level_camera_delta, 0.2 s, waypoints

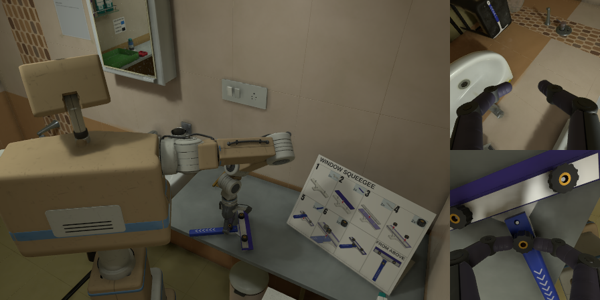R 12 1054 960, 0 100 0, -31 0 -95, 21, tips 0 -21 130, 0 17 130. L -720 805 1180, -18 51 84, -50 -78 37, 35, tips 0 26 146, 0 -25 146. Base. Camera 1076, 0 57 82, 100 1 0

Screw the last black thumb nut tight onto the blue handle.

R500500501500552500485t500503499i500496498 L500500500500500500499t500500500i500500500
